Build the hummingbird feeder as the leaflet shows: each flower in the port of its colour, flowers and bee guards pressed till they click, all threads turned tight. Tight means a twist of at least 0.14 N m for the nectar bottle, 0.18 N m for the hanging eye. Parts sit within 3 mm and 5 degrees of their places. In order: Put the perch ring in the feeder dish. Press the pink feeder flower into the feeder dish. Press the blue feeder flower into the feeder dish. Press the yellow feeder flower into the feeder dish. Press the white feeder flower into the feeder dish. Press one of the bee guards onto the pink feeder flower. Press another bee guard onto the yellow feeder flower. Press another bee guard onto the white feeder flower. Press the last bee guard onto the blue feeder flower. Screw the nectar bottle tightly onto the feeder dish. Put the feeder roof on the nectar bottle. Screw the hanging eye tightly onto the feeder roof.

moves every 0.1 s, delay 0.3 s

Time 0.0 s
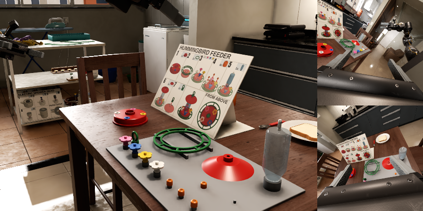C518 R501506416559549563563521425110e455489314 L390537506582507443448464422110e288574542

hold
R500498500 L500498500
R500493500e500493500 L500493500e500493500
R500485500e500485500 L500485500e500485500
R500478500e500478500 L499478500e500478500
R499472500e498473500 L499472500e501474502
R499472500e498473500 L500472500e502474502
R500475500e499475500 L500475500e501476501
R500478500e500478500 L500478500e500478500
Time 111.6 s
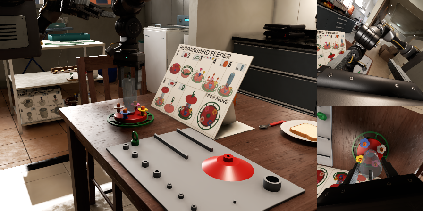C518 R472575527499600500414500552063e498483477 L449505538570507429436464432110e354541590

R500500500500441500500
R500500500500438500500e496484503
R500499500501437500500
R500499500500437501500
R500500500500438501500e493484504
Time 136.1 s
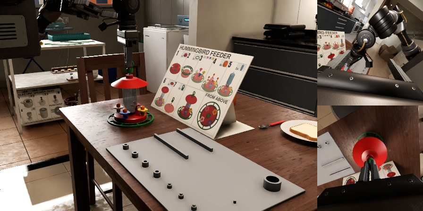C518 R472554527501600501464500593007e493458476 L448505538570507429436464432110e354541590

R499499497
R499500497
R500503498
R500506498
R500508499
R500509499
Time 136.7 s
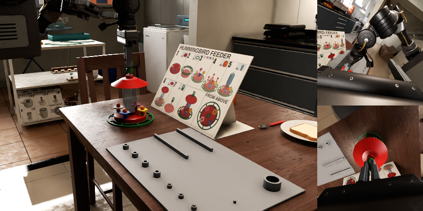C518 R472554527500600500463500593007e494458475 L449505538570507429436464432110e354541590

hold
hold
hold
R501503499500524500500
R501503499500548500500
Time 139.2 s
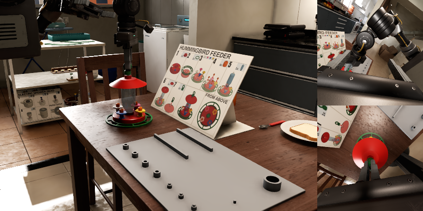C518 R472556526500600500462500407007e496465475 L448505538570507429436464432110e354541590

R501503500500565500500e500500500
R501503500500564500500
R502503500500564500500e503510500
R502503500500561500500e501504500
R502503500500542500500
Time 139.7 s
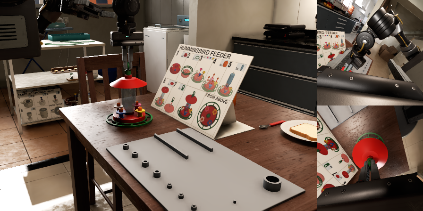C518 R471556526500600500400500491007e496465475 L448505538570507429436464432110e354541590

hold
hold
Re500499500
hold
hold
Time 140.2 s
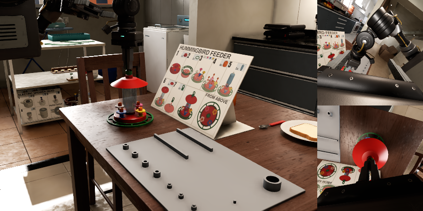C518 R471556527500600500417500556007e497466475 L448505538570507429436464432110e354542591

hold
R501501499
R501500499500501500538
hold
hold
hold
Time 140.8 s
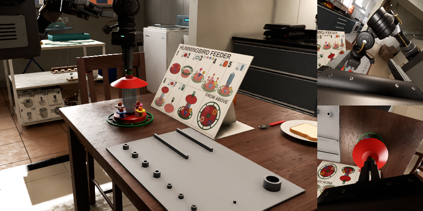C518 R471556526500600500418500557007e497465475 L448505538570507429436464432110e354541590

hold
hold
R500500500500496500500
R500501500500475500500
R500502500500452500500e495490502
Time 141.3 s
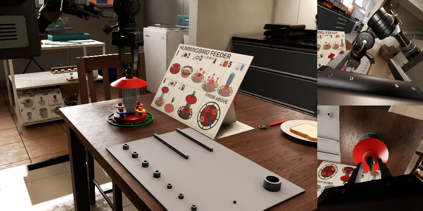C518 R472556526500600500418500557045e497465475 L449505538570507429436464432110e354541590

R500503500500438500500
R500504500500435500500
R500505500500434500500e493489503
R500506500500434500500e491488504
R500506500500434500500e491487504
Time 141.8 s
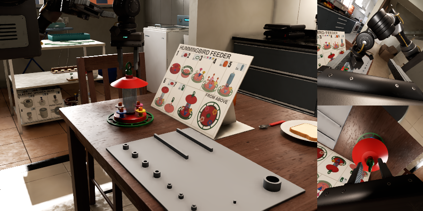C518 R472557526500600500400500496045e495462476 L448505538570507429436464432110e354541590

R500505499500434500500e491489504
R500503500500435500500e491488503
R500503500500435500500
R500501500500434500500
R500501499500434500500e496494501
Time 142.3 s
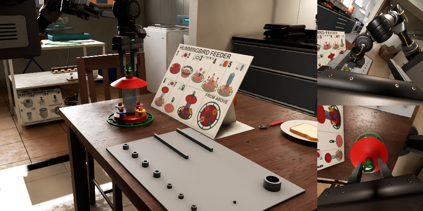C518 R472560526500600500460500408045e490456478 L448505538570507429436464432110e354542590

R500500500500435500500e500499500
R500500500500434500500
R501500500500434500500e501500499
R500500500500435500500e501500499
R500500500500435501500e503502498
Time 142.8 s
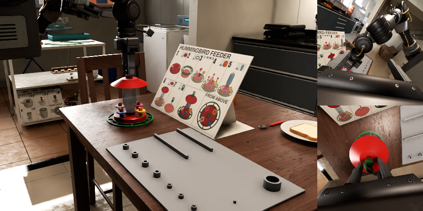C518 R472561526500600500565500424045e488453479 L448505538570507429436464432110e354541590

R500499500500434501500e501500499
R500500500500435500500e500499500
R500500500500435500500e501501500
R500500500500434500500
R500500500500434500500e501501499
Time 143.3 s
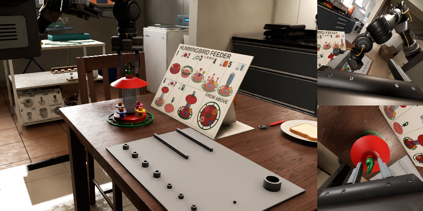C518 R472560526500600500597500525045e488453478 L449505538570507429436464432110e354541590

R500500500500434500500e501501499
R500500499500434500500e502501499
R500500500500435500500
R500500500500438500460
R499500499500459500460
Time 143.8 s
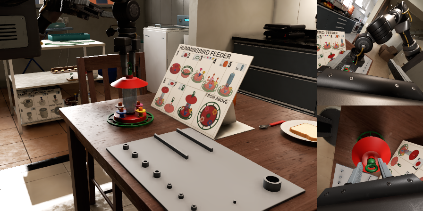C518 R472561526500600500519500598045e488453478 L448505538570507429436464432110e354542590

R500499499500483500460
R500500499500497500465
hold
R500500500
R500500500500504500500
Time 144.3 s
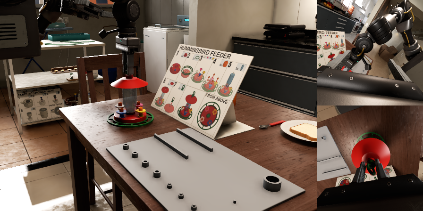C518 R472561526501600501451500587023e486451479 L448505538570507429436464432110e354541590

R500501500500524500500
R500502500500547501500
R500502500500561501500
R500502499500564500500
R500502499500565500500
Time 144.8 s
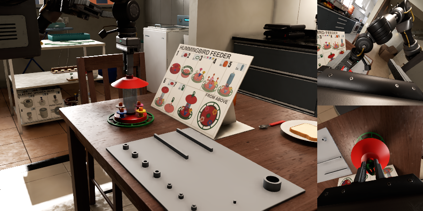C518 R472561526501600500470500595023e487453479 L448505538570507429436464432110e354541590

R500502499500565500500
R500502500500565500500e508515498
R500502500500565500500
R500502500500566500500
R500502500500565500500
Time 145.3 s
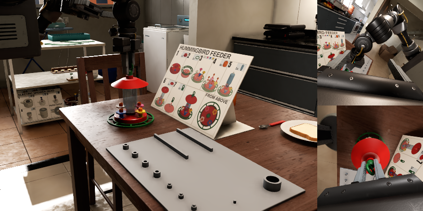C518 R472561526500600500570500571023e493460477 L448505538570507429436464432110e354541590

R500502500500565500500
R499502500500565500500e506514498
R499502500500566500500
R499502500500566500500e501504500
R500502500500565500500e500501500
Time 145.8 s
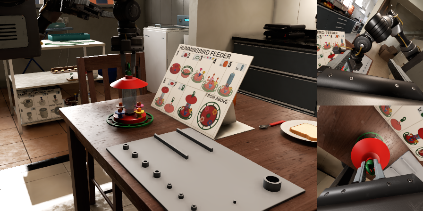C518 R472561526500600500592500460023e496467476 L449505538570507429436464432110e354541590

R500502500500564500500e499499501
R500502500500565500500e500503501
R500502500500565500500e499499501
R500502501500564500500
R500502501500565500500e499500501
